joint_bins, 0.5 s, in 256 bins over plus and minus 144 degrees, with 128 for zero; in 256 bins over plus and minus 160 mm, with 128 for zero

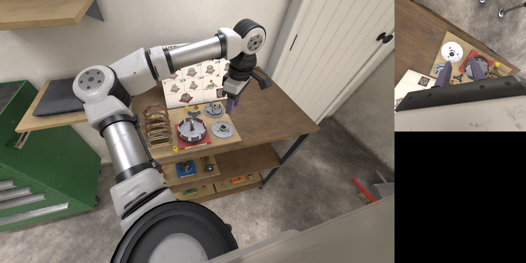R joints -21 104 76 108 72 99 50, 610 -263 209, -1 0 -100, -64 77 1, 42. Torso joints 656. Camera 243 -22 582, 61 -18 -77, -29 -96 0

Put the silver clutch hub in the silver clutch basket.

133 126 135 111 133 125 121 98 128
